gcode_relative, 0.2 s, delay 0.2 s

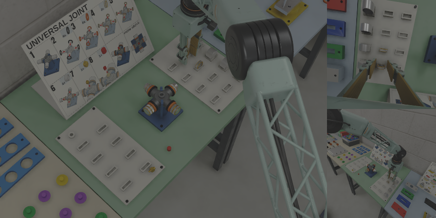R 890 -592 39, 0 0 -100, 0 100 0, 44. Base. Camera 293 255 1359, 33 -40 -86, -74 -68 3

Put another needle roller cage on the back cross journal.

G91 G1 X-0.1 Y0.1 Z-0.4 A0.0 B0.0 C0.0 S22.5
